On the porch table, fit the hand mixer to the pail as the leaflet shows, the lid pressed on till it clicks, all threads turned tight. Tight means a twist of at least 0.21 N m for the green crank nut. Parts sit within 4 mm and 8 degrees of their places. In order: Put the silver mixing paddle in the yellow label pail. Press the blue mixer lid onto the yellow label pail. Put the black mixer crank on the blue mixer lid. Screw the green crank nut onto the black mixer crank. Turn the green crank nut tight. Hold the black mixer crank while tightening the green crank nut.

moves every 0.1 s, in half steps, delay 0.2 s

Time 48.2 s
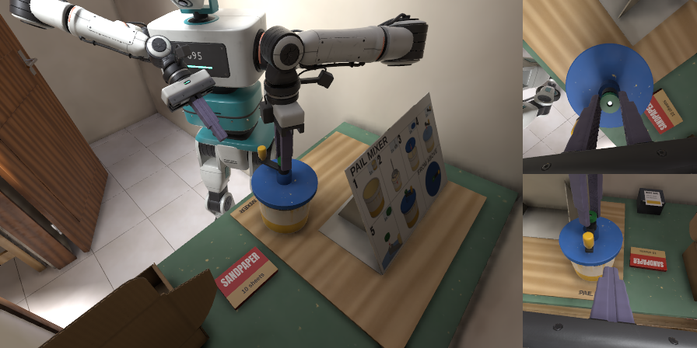C544 R474601388556564448429504430000e365528432 L509609370500600500515500401028e575555403

R583498504484490491500e561542455 L500502500500610500500
R559506494489494494500e544532468 L499502502500610500500
R537514484e532524479 L497502501500612500500
R528518479e525522483 L499502502500612500500
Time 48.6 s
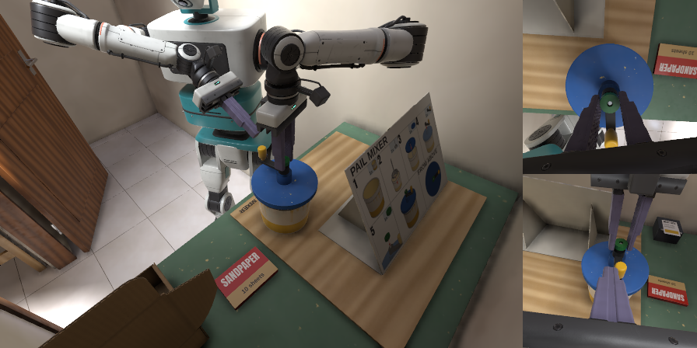C544 R494601390564554446435500424000e380536420 L509609370500600500437500422028e575556402

R526520479e524522485 L500502500502604501514
R524522478e523520486 L500502500500578500500
R521520480e520516490 L500502500500540500500
R513510487 L500502500500478500500
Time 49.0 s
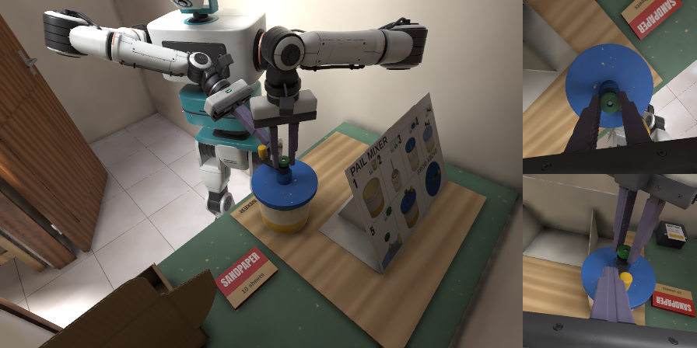C544 R500605386565553445435500424000e387541416 L508609370500600500401500490028e575556402

L500500500500426500500
L499498502500402500500
L500498500500398500500e499492502
L500500500500400500500
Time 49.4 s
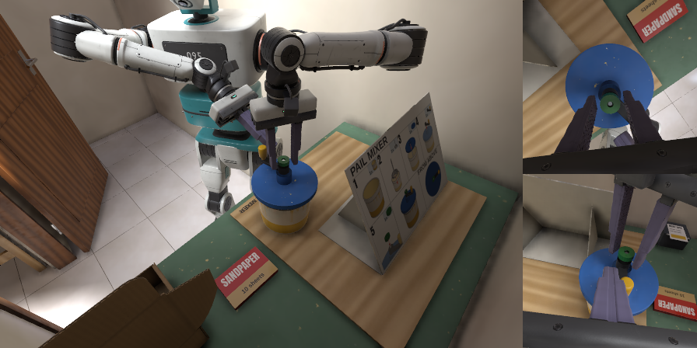C544 R503607384565553445435500424000e390543415 L509609371500600500406500465042e575557402

L500500500500400500500
L500500500500398500500
L500500500500398500500e499492502
L500500500500398500500
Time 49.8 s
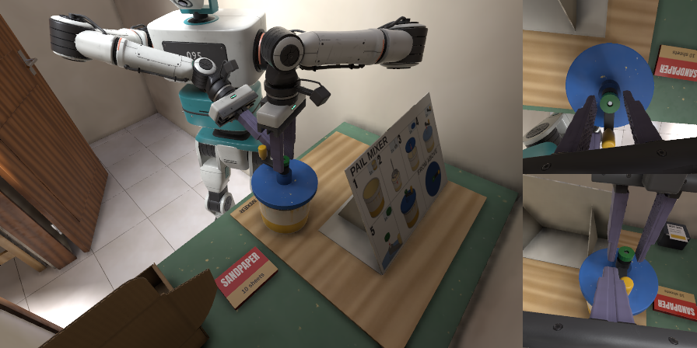C544 R503607384565553445435500424000e390543415 L509609371500600500457500410042e575556402

L500500500500400500500
L500500500500400500500
L500500500500398500500e501492504
L500500500500398500500
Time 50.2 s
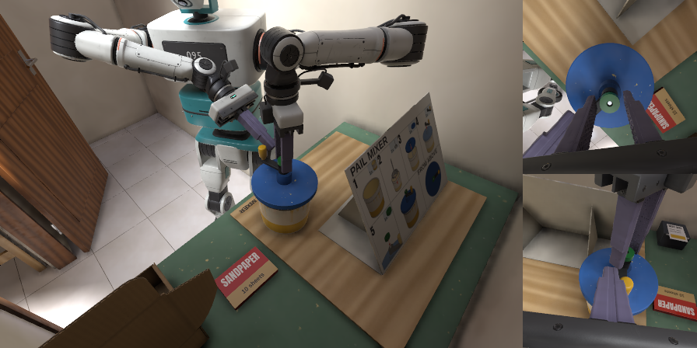C544 R503607384565553445435500424000e390543415 L509609371500600500531500405042e575555403

L500500500500400500500
R500500500 L500500500500400500500
L500500500500398500500
L500500500498398499500e501490504
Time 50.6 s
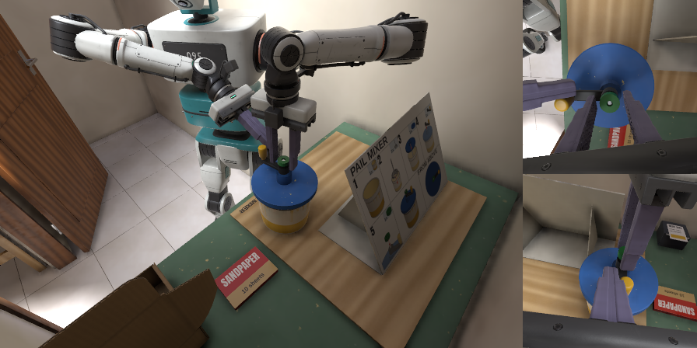C544 R503607384565553445435500424000e390543415 L509609371500600501588500453042e575554403

L500500500498400499500
L500500500500400500500
L500500500500404500460
L500500500500428500460
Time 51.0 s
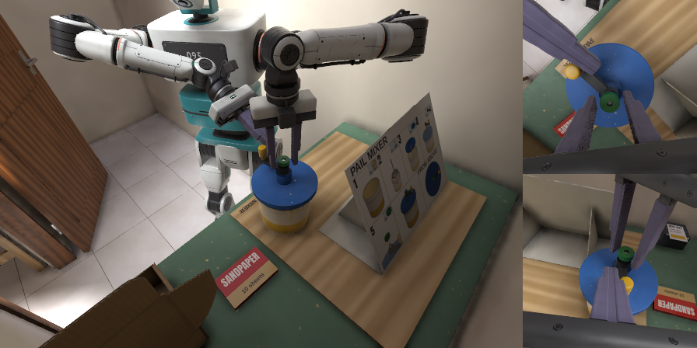C544 R503607384565553445435500424000e390543415 L508609371500600500596500527042e575553404

L500500500500456500460
L500500500500478500468
hold
hold
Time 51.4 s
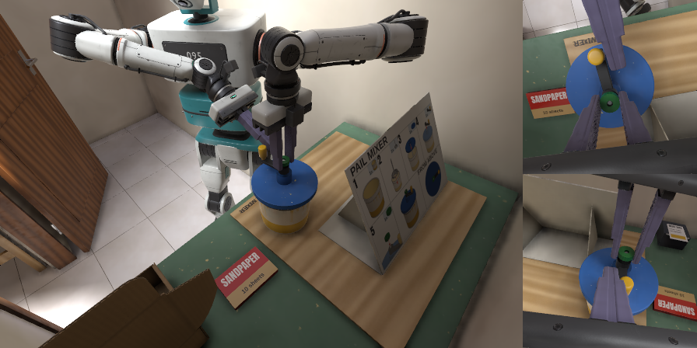C544 R503607384565553445435500424000e390543415 L509609371500600500573500568029e575553404

hold
hold
L500500500500546500500e499494502
L500500500500592500500
